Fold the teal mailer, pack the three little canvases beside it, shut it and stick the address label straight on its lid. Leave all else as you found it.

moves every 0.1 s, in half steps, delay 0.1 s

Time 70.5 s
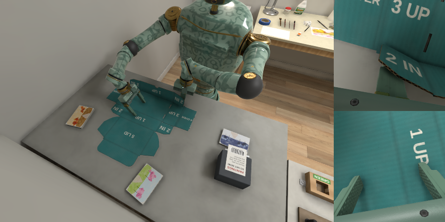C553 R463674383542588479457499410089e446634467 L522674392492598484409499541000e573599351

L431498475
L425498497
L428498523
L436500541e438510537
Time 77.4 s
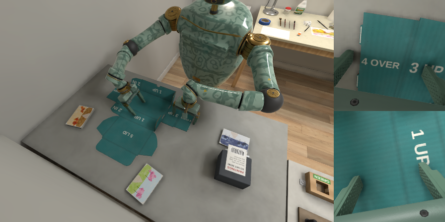C553 R462674384542588479457499410090e446634467 L524676369494600502413494550109e595612344

L480508502502502503500
L466506505500504504500
L468504504488504511500
L482502501476502518500
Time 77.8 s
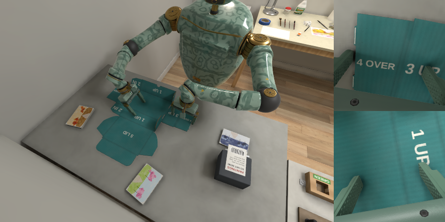C553 R463674384542588479457499410090e446634467 L522676369496600501414496551110e591612345

L482500501470502524500
L481500499470500524500
L480498497481490523500
L478496494491480521500
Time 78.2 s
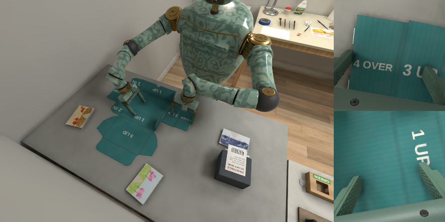C553 R463674384541589479457499410090e446634467 L521676369485597479413497550110e591611345

L477492492499478519500
L476488495503482517500
L481478499504492519500
L486468503509504520500
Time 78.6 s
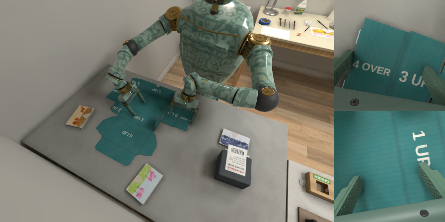C553 R462674384541589479457499410090e446634467 L519675367480594473407491535110e590610345

L491460508516514521500
L493450511522522518500
L482434517523526512500
L465420524525524507500
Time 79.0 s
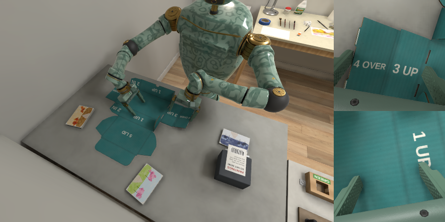C553 R462674384542589479457499410090e446634467 L518666369468594485412477541110e600609343

L443418530523516501500
L426424535522506494490
L413440541518502483500
L405460543512500472475
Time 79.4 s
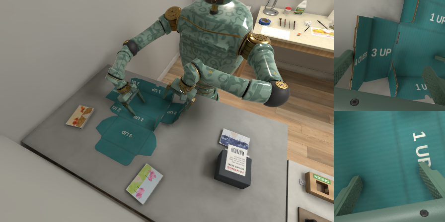C553 R462674384542589479457499410090e446634467 L508650375469595504416470546109e592601344

L404486546498500469500
L414504542489500472500
L446508526490500483500
L483498507
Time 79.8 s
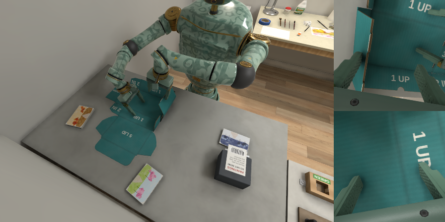C553 R462674384542588479457499410090e446634467 L488645385491600504412490546084e562591358

L508464493
L511436491499504503506
L506462503499526505500
L502508515496550509500
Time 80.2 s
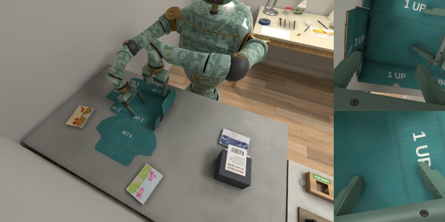C553 R462674384542588479457499410090e446634467 L487638385493600502412493547090e560586361

L501538511493562508500e504554484
R507514501503502498500 L501544502492562509500
R499484505513522502500 L499544498493562511500
R485448513522544506460 L500544500494564510500
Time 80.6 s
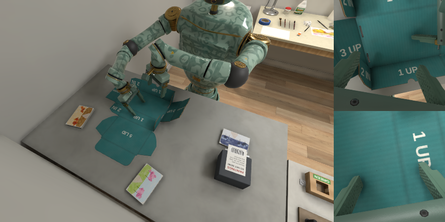C553 R462674384542588479457499410090e446633467 L488643388487599502440491579090e561595358

R473420525524554509460 L501542502493562508500
R471418537526556508460 L501542502492562509500
R471432554526556508460 L501544502493564511500
R471448570526556508460 L502546499493564511500
